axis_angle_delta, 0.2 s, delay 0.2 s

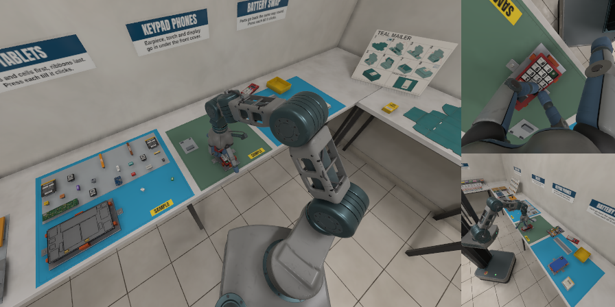R 478 261 54, 0 0 -100, -64 77 0, 5, tips 0 -12 157, 119 0 142, 0 12 157, -120 0 142. Base. Camera 13 171 694, 59 6 -81, 11 -99 0

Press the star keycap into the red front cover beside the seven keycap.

position: -0.1 0.1 0.8; rotation: -0.12 0.04 -0.99 0.3; gripper: 0.9; thumb: 0.0 -0.3 0.1; index: 0.5 0.0 -0.5; middle: 0.0 0.3 0.0; ring: -0.4 0.0 -0.4
